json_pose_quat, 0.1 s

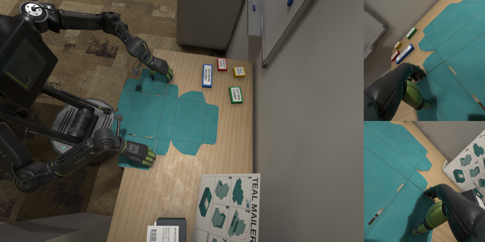R 606 -200 816, -3 -6 -100, 99 9 -4, 96, tips 15 -9 124, 21 102 126, 4 103 125, -12 103 122, -28 102 103. L 586 203 816, -4 4 -100, -100 -9 4, 66, tips 15 -6 124, 21 -87 126, 4 -87 125, -12 -88 122, -27 -90 109. Base. Camera 792 -352 1689, -5 37 -93, 97 22 4
{"right": {"position": [0.606, -0.200, 0.816], "rotation": [0.007, 0.672, 0.739, -0.031], "gripper": 0.096, "thumb": [0.015, -0.009, 0.124], "index": [0.021, 0.102, 0.126], "middle": [0.004, 0.103, 0.125], "ring": [-0.012, 0.103, 0.122], "little": [-0.028, 0.102, 0.103]}, "left": {"position": [0.586, 0.203, 0.816], "rotation": [0.000, 0.737, -0.675, -0.028], "gripper": 0.066, "thumb": [0.015, -0.006, 0.124], "index": [0.021, -0.087, 0.126], "middle": [0.004, -0.087, 0.125], "ring": [-0.012, -0.088, 0.122], "little": [-0.027, -0.090, 0.109]}, "base": [0.000, 0.000, 0.000]}

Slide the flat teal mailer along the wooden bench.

{"right": {"position": [0.604, -0.201, 0.816], "rotation": [0.003, 0.672, 0.740, -0.036], "gripper": 0.094, "index": [0.020, 0.100, 0.126], "middle": [0.004, 0.099, 0.126], "ring": [-0.013, 0.104, 0.122]}, "left": {"position": [0.583, 0.204, 0.815], "rotation": [0.004, 0.738, -0.674, -0.034], "gripper": 0.064, "index": [0.021, -0.082, 0.125], "middle": [0.004, -0.088, 0.125]}}
